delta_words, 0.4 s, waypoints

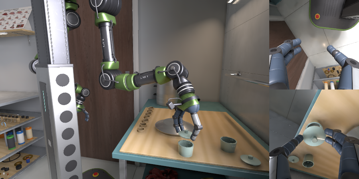R 193 264 533, -1 100 1, -37 -1 93, 53, tips 0 -36 145, 12 33 147, -12 34 146. L -426 451 1120, 10 99 11, -71 15 -69, 64, tips 0 41 145, 12 -40 146, -12 -40 146. Base. Camera 1163, 0 18 98, 100 1 0

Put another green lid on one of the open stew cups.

R left 1 down 27 tipaway 0 close 15t500507499i500495499m500495499 L right 0 tipaway 0 open 1t500500500i500500500m500500500 B500500500
